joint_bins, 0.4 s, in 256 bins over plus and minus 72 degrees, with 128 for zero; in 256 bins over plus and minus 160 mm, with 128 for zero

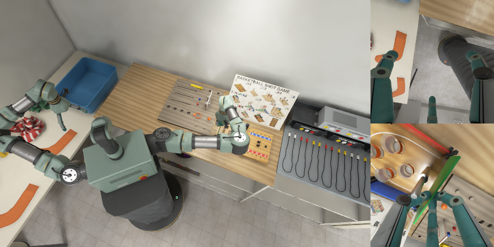R joints 76 123 -89 112 -116 95 94, 123 -625 122, -3 0 -100, 70 71 -3, 1, tips 0 -11 146, 6 4 146, -6 4 146. L joints 120 46 -93 115 -105 122 -62, 399 212 329, 0 0 -100, 0 -100 0, 142, tips 0 82 147, 71 -41 147, -71 -41 147. Torso joints 431. Base. Camera -377 -165 1277, 45 -18 -87, -38 -92 0

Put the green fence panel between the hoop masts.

129 129 127 129 127 126 129 0 128 128 128 128 128 128 128 128 128 128 128 128 128 128 128 128 255 128 128 128 128 128 128 128 128 128 128 128 128 128
